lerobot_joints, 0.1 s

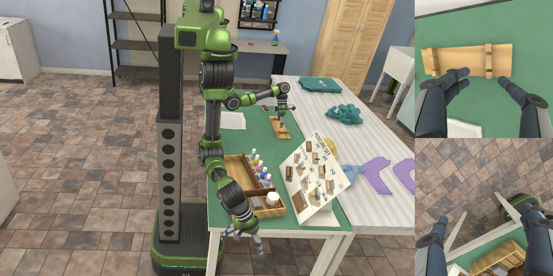R joints 80 0 111 31 -85 132, 208 -620 936, 0 0 -100, -88 47 0, 126, tips 0 -75 146, 12 74 147, -12 74 147. L joints 18 16 89 29 -107 69, 572 343 917, 19 20 -96, -11 -97 -23, 49, tips 0 34 145, 12 -33 147, -12 -33 147. Torso joints 705. Base. Camera 10 -1308 1866, 4 83 -56, 100 -1 7
{"right_j1.pos": 80.2, "right_j2.pos": 0.1, "right_j3.pos": 110.9, "right_j4.pos": 30.9, "right_j5.pos": -84.8, "right_j6.pos": 132.2, "right_grip.pos": 100, "right_thumb_x.pos": 0.0, "right_thumb_y.pos": -74.9, "right_thumb_z.pos": 145.6, "right_index_x.pos": 11.5, "right_index_y.pos": 73.6, "right_index_z.pos": 146.7, "right_middle_x.pos": -11.5, "right_middle_y.pos": 73.6, "right_middle_z.pos": 146.7, "left_j1.pos": 17.7, "left_j2.pos": 15.6, "left_j3.pos": 89.4, "left_j4.pos": 29.2, "left_j5.pos": -107.2, "left_j6.pos": 69.4, "left_grip.pos": 39, "left_thumb_x.pos": 0.0, "left_thumb_y.pos": 33.7, "left_thumb_z.pos": 145.2, "left_index_x.pos": 11.5, "left_index_y.pos": -32.9, "left_index_z.pos": 146.6, "left_middle_x.pos": -11.5, "left_middle_y.pos": -32.8, "left_middle_z.pos": 146.9, "t1.pos": 704.7, "forward.pos": 0.0, "left.pos": 0.0, "turn_left.pos": 0.0}

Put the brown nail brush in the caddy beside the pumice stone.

{"right_j1.pos": 80.2, "right_j2.pos": 0.1, "right_j3.pos": 111.0, "right_j4.pos": 30.8, "right_j5.pos": -84.8, "right_j6.pos": 132.2, "right_grip.pos": 100, "right_thumb_x.pos": 0.0, "right_thumb_y.pos": -74.8, "right_thumb_z.pos": 145.6, "right_index_x.pos": 11.5, "right_index_y.pos": 73.6, "right_index_z.pos": 146.8, "right_middle_x.pos": -11.5, "right_middle_y.pos": 73.6, "right_middle_z.pos": 146.8, "left_j1.pos": 22.3, "left_j2.pos": 18.2, "left_j3.pos": 85.8, "left_j4.pos": 31.0, "left_j5.pos": -104.4, "left_j6.pos": 77.4, "left_grip.pos": 40, "left_thumb_x.pos": 0.0, "left_thumb_y.pos": 34.0, "left_thumb_z.pos": 145.2, "left_index_x.pos": 11.5, "left_index_y.pos": -33.2, "left_index_z.pos": 146.7, "left_middle_x.pos": -11.5, "left_middle_y.pos": -33.2, "left_middle_z.pos": 147.0, "t1.pos": 704.8, "forward.pos": 0.1, "left.pos": 0.0, "turn_left.pos": 0.0}
